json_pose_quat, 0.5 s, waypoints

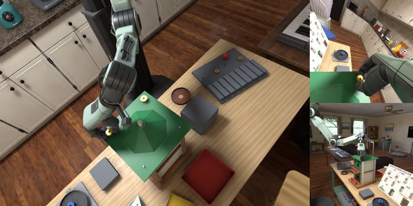R 406 -523 340, 0 0 -100, -67 -74 0, 18, tips 19 37 148, 31 75 150, 8 74 150, -13 51 67. Base. Camera 770 -559 915, -43 31 -85, 78 60 -18
{"arm": {"position": [0.406, -0.523, 0.340], "rotation": [0.000, 0.933, -0.360, 0.002], "gripper": 0.018, "thumb": [0.019, 0.037, 0.148], "index": [0.031, 0.075, 0.150], "middle": [0.008, 0.074, 0.150], "ring": [-0.013, 0.051, 0.067]}, "base": [0.000, 0.000, 0.000]}

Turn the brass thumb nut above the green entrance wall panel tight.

{"arm": {"position": [0.409, -0.522, 0.341], "rotation": [-0.001, 0.867, -0.498, -0.003], "gripper": 0.003, "thumb": [0.023, 0.053, 0.143], "index": [0.029, 0.067, 0.147], "middle": [0.007, 0.066, 0.147]}}
